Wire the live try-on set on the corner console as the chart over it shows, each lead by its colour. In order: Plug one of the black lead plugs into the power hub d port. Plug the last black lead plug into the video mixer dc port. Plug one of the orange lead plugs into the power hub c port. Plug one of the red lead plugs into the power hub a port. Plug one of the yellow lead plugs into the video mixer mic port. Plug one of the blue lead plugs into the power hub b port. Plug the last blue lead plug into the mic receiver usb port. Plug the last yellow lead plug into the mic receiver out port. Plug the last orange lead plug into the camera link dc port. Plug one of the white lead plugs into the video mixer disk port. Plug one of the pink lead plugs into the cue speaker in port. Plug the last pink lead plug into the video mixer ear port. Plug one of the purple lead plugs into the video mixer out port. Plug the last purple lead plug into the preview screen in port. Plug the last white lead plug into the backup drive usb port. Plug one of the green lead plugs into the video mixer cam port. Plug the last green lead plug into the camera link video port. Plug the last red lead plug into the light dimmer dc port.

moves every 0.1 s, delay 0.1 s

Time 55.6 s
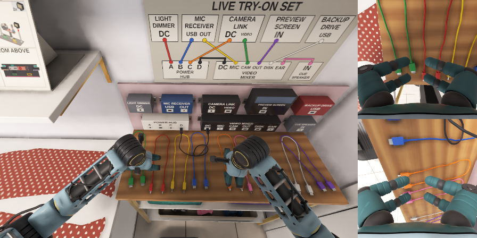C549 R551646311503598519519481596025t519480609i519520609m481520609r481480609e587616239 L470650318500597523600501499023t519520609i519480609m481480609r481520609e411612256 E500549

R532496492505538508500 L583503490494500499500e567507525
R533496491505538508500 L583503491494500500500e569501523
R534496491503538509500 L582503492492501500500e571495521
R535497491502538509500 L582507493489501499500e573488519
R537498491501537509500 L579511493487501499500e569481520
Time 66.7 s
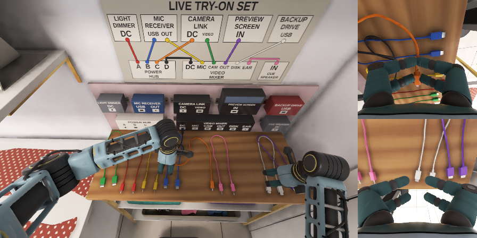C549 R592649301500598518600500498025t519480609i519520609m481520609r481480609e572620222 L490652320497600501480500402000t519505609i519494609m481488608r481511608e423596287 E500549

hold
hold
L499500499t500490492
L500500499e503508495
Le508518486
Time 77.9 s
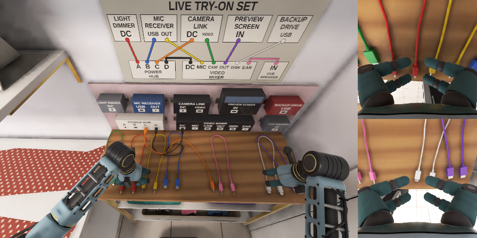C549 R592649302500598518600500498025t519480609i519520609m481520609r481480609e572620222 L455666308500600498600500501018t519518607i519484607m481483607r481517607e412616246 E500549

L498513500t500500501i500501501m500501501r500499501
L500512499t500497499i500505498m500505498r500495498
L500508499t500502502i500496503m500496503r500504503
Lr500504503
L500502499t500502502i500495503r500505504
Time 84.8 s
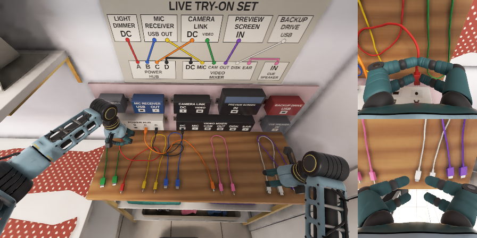C549 R592649301500598518600500498025t519480609i519520609m481520609r481480609e572620222 L436652348501600504400501502000t519505609i519494609m481488608r481511608e401590278 E500549

hold
L500499499
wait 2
L500499503501501500500
L500499506
L501499509502502501500
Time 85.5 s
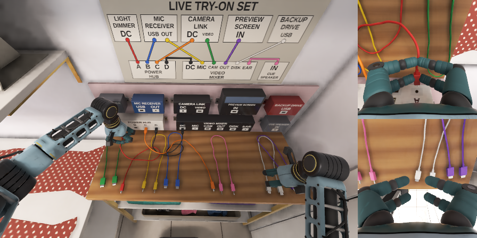C549 R592649301500598518600500498025t519480609i519520609m481520609r481480609e572620222 L436652350501600505400500502000t519505609i519494609m481488608r481511608e402590279 E500549

L501499510
L501499509
L500499507
L500499506501500500500
L500499506
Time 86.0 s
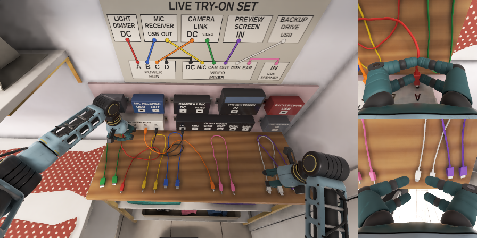C549 R592649301500598518600500498025t519480609i519520609m481520609r481480609e572620222 L437652354500600506400500504000t519505609i519494609m481488608r481511608e404590282 E500549

L500499506
L500499506
hold
hold
hold
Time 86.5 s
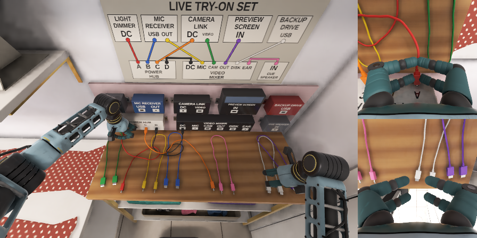C549 R592649302500598518600500498025t519480609i519520609m481520609r481480609e572620223 L437652357500600507400500504000t519505609i519494609m481488608r481511608e406590284 E500549

hold
L500499505
L500500507
L501500509
L501500510
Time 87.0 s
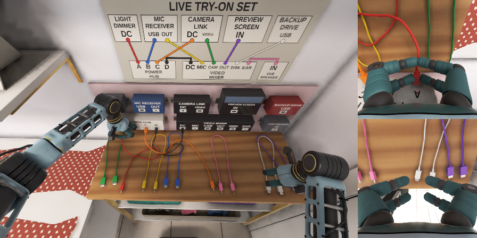C549 R592649302500598518600500498025t519480609i519520609m481520609r481480609e572620223 L437652358500600507400500504000t519505609i519494609m481488608r481511608e406590285 E500549

L500501509
hold
hold
hold
L501500503
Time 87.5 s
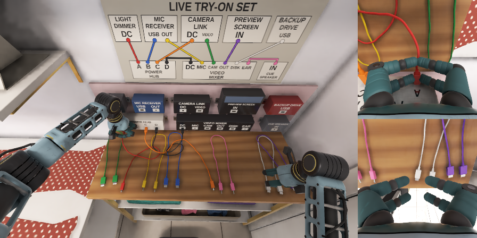C549 R592649302500598519600500498025t519480609i519520609m481520609r481480609e572620224 L437652359500600508400500504000t519505609i519494609m481488608r481511608e407589286 E500549

L501499499
L501499497
L500499496
L501499496
hold
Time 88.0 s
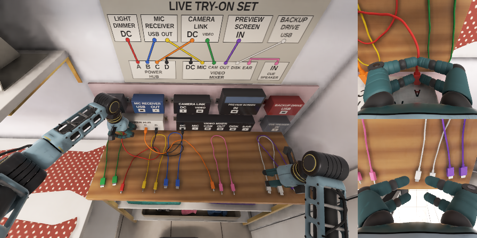C549 R592649301500598518600500498025t519480609i519520609m481520609r481480609e572620222 L437652357500600508400500504000t519505609i519494609m481488608r481511608e406589283 E500549

hold
hold
L501499499501500500500t500492493i500512489m500512491r500488491
L501499500502500500500t500501497i500502495m500505496r500496496
Lt500511500i500490499m500495500r500505500
L500497499t500514501i500486501m500492501r500509501
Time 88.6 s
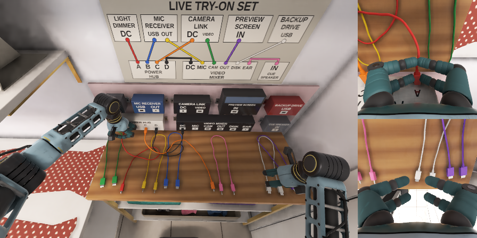C549 R592649301500598518600500498025t519480609i519520609m481520609r481480609e572620221 L437652357500600508400500504000t519507608i519494608m481488608r481512608e406589283 E500549

L500491498500501500500t500513502i500485502m500491501r500509501
L500486496499501500500t500506501i500491501m500494501
Re520494494 L500487496498500500500i500497500m500498500r500502500
Re540487488
Re556478485 Li500501500m500501500r500499500
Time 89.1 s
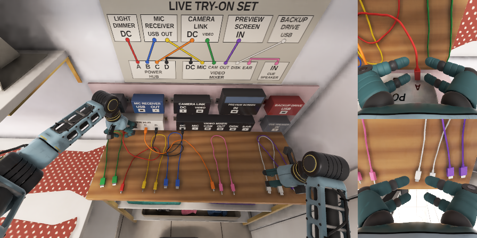C549 R592649301500598518600500498025t519480609i519520609m481520609r481480609e573620221 L437648357500600507400500504025t519520609i519479609m481479609r481521609e405589283 E500549

Re560471487
Re561465491
R500499499e560460495
Re558455500
R499499499e555451504
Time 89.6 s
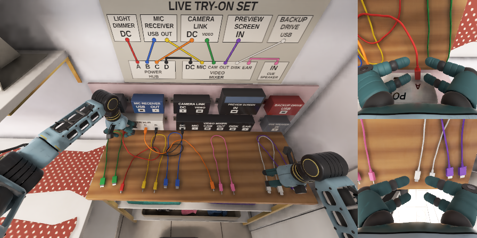C549 R592649301501598518600499498025t519480609i519520609m481520609r481480609e596608216 L437648356500600507400500504024t519520609i519480609m481480609r481520609e405588283 E500549

Re551447509
Re546444514
R489500500e535454519 L499492488
R474501501e520475524 L499481470e476493483
R454502502499500501500e504502529 L500477456500494500500
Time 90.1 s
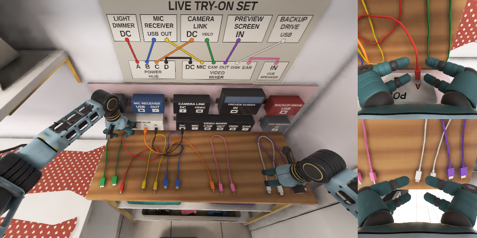C549 R590649301501598518600500497025t519480609i519520609m481520609r481480609e616587219 L436647355500600507400500504024t519520609i519480609m481480609r481520609e404588283 E500549

R438502502498501501500e488527533 L501482450500483500500
R429503503497501501500 L502491453499472499500
R424504505497501501500 L504497459499465499500
R423505506 L505500466498461499500
R422504506501501501500 L505501470498460499500
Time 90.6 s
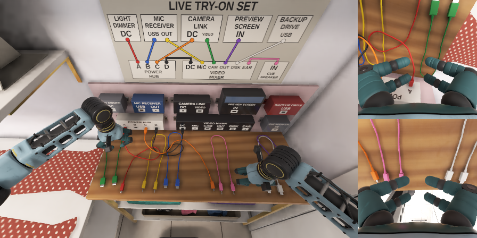C549 R565651303501599514600500496025t519480609i519520609m481520609r481480609e612597233 L438641337498600507404500474024t519520609i519480609m481480609r481520609e393587273 E500549

R423504505 L504502473498459499500
R423505504500501501500 L504503475499459500500
R423506504498501501500 L503503477499459500500
R423506504496502501500e438521534 L502505479499459500500
R423507504494502501500 L500506481499459499500
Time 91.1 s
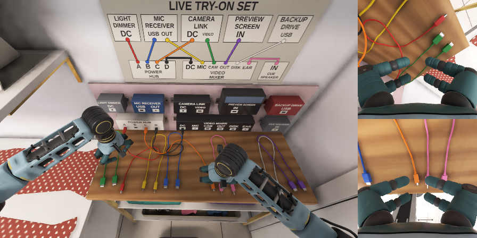C549 R533654306501599513600500494025t519480609i519520609m481520609r481480609e590614246 L439642326495600504435500424024t519520609i519480609m481480609r481520609e391590267 E500549

R424508504492502501500 L498506482500459499500
R424510503491501501500 L496506483500459499500
R425510503493501501500 L493506484500459499500
R425511503495501501500e437492522 L491505486500459499500
R426513502497501502500e441487521 L488503487500459499500
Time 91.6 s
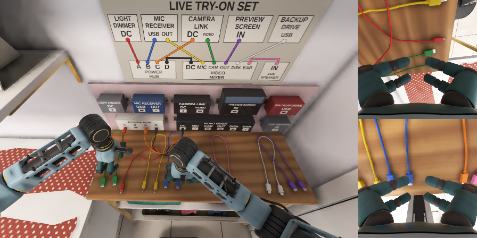C549 R502658308501600502600499492025t519480609i519520609m481520609r481480609e562618259 L438645319496600501488500401024t519520609i519480609m481480609r481520609e390593262 E500549

R435514501498501502500e452483522 L486501487500459500500
R454512501e467485517 L484500488500459500500
R476507500 L487499490500467500500
hold
hold
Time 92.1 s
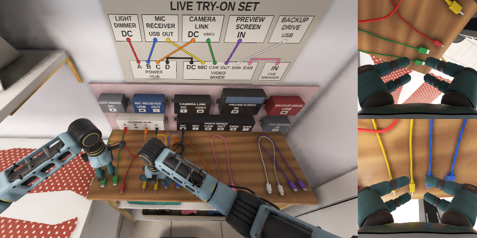C549 R481663309501600499600499491025t519480609i519520609m481520609r481480609e544612267 L432646315497600499542500409024t519520609i519480609m481480609r481520609e388592255 E500549

R501501499
hold
L500499499500500500500
hold
R501499499e503497508
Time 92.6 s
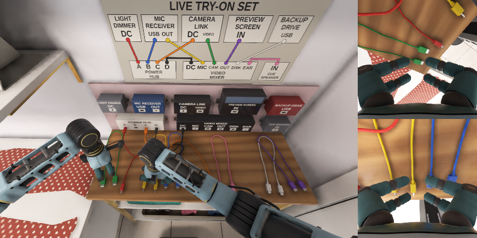C549 R480663309500600499600500491025t519480609i519520609m481520609r481480609e544612267 L431646315497600498545500411024t519520609i519480609m481480609r481520609e387592254 E500549

Re507494513
R499503500499500500500t500501499i500498499m500498499r500501499e505493515
R493510500t500504498i500494497m500493497r500506497e496493510
R491516500t500501499i500498499m500498499r500502499
R492516500t500505498i500493496m500493496r500507497
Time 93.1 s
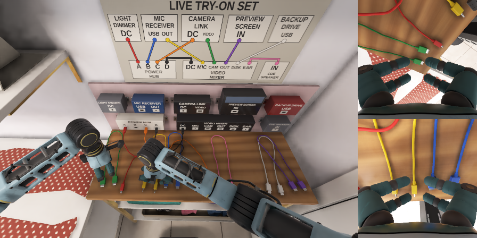C549 R479665309500600498600500491019t519482608i519517608m481517608r481482607e545610271 L431646315497600498545500411024t519520609i519480609m481480609r481520609e387592254 E500549

R497515499t500500501i500499501m500499501r500500501
R500513499t500503499i500495498m500495498r500505498
R501511499t500499502i500503503m500504503r500497503
hold
hold
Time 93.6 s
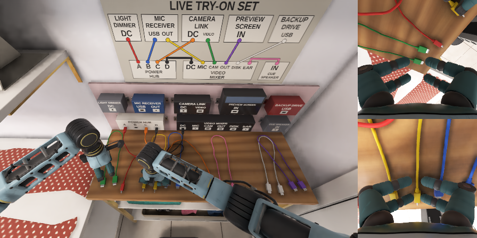C549 R477671310500600498600500491015t519484608i519515607m481514607r481485607e542610271 L431646315497600498545500411024t519520609i519480609m481480609r481520609e387592254 E500549

hold
Rt500499501
Ri500502501
Rt500504501i500496501m500495500r500505500
hold
Rt500505500i500495500m500495500r500505500
Rt500505500i500495500m500495500r500505500
